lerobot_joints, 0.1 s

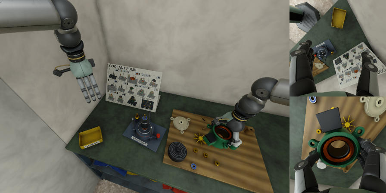R joints 108 68 -126 109 -68 -1 120, 460 -410 1021, 3 0 -100, 99 16 3, 96, tips 0 -55 146, 23 53 147, 0 59 147, -23 54 147. L joints 126 31 -126 88 -76 31 -9, 588 243 1226, -1 0 -100, 87 49 0, 126, tips 0 76 145, 23 -74 147, 0 -74 147, -23 -74 147. Torso joints 889. Base. Head -1 45. Camera 139 -5 1618, 70 -1 -71, -2 -100 0
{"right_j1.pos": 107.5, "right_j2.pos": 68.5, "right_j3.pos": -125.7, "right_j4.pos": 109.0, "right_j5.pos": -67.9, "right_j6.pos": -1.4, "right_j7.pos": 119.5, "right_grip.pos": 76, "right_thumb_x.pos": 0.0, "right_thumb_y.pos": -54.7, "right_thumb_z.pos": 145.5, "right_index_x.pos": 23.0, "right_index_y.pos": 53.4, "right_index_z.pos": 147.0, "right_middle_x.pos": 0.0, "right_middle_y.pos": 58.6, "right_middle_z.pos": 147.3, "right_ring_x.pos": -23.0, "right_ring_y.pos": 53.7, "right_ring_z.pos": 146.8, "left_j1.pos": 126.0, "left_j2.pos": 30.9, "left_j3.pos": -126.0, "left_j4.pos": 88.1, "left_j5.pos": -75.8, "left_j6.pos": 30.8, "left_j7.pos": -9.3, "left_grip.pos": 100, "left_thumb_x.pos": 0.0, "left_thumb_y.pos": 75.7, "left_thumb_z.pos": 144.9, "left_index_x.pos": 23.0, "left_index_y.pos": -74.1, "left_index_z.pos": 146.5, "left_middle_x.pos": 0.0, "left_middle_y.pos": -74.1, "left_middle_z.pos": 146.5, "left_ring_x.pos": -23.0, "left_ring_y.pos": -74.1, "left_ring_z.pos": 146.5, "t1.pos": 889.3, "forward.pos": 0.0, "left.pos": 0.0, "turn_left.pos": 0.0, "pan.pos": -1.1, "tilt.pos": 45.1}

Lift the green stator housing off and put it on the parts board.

{"right_j1.pos": 103.2, "right_j2.pos": 74.4, "right_j3.pos": -122.6, "right_j4.pos": 105.8, "right_j5.pos": -68.5, "right_j6.pos": -3.4, "right_j7.pos": 116.6, "right_grip.pos": 64, "right_thumb_x.pos": 0.0, "right_thumb_y.pos": -13.6, "right_thumb_z.pos": 139.2, "right_index_x.pos": 23.0, "right_index_y.pos": 29.4, "right_index_z.pos": 146.1, "right_middle_x.pos": 0.0, "right_middle_y.pos": 37.5, "right_middle_z.pos": 148.3, "right_ring_x.pos": -23.0, "right_ring_y.pos": 30.7, "right_ring_z.pos": 146.3, "left_j1.pos": 125.8, "left_j2.pos": 31.2, "left_j3.pos": -126.0, "left_j4.pos": 88.4, "left_j5.pos": -75.6, "left_j6.pos": 30.5, "left_j7.pos": -9.2, "left_grip.pos": 100, "left_thumb_x.pos": 0.0, "left_thumb_y.pos": 75.7, "left_thumb_z.pos": 144.9, "left_index_x.pos": 23.0, "left_index_y.pos": -74.1, "left_index_z.pos": 146.5, "left_middle_x.pos": 0.0, "left_middle_y.pos": -74.1, "left_middle_z.pos": 146.5, "left_ring_x.pos": -23.0, "left_ring_y.pos": -74.1, "left_ring_z.pos": 146.5, "t1.pos": 891.6, "forward.pos": -0.1, "left.pos": 0.1, "turn_left.pos": 0.0, "pan.pos": -1.0, "tilt.pos": 45.1}
